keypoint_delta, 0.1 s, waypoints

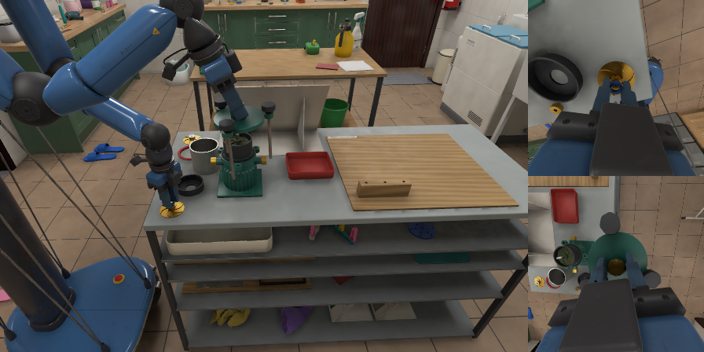R -58 296 646, 38 92 10, 24 0 -97, 36. L -293 645 749, -1 100 0, -46 0 -89, 23. Base. Camera 682, -1 59 80, 100 1 0

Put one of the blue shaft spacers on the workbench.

R499498500509499466491499535 L499500501510500519489500480 B500500500
